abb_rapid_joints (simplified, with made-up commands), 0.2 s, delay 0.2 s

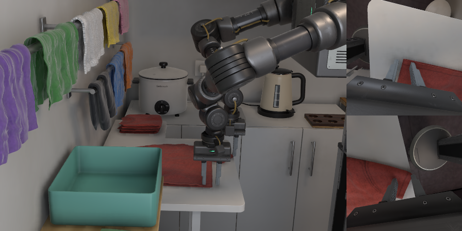R joints 73 2 -119 104 -65 -23 103, 348 -50 20, 0 0 -100, -100 5 0, 36. L joints 73 25 -114 102 -62 -21 72, 424 187 21, 0 0 -100, 100 -5 0, 30. Torso joints 904. Base. Camera 534 1519 645, 1 -95 -30, -100 -1 1
T_ROB_R: MoveAbsJ [72.8,2.2,-119.2,103.7,-64.7,-23.5,103.3], v10, fine, tool0;
T_ROB_R: g_MoveTo 36.1;
T_ROB_L: MoveAbsJ [73.0,25.2,-113.8,101.6,-61.9,-21.0,71.6], v10, fine, tool0;
T_ROB_L: g_MoveTo 30.4;
Set_torso [904.2];
Set_base [0.0,0.0,0.0];

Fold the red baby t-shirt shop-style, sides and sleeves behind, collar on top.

T_ROB_R: MoveAbsJ [72.0,2.3,-119.6,102.6,-64.1,-23.9,102.3], v30, fine, tool0;
T_ROB_L: MoveAbsJ [72.2,25.1,-114.0,100.5,-61.2,-21.3,70.6], v30, fine, tool0;
Set_base [0.1,0.0,0.0];
